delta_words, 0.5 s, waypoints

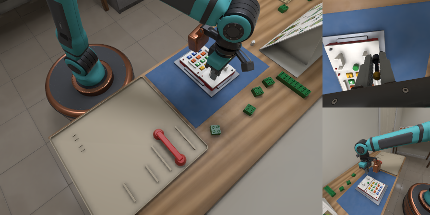R 174 541 379, -1 100 -1, -69 -1 -72, 13. Camera 646, -3 91 42, 100 3 0

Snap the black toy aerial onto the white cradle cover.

R right 88 down 28 away 64 ccw 7 close 13
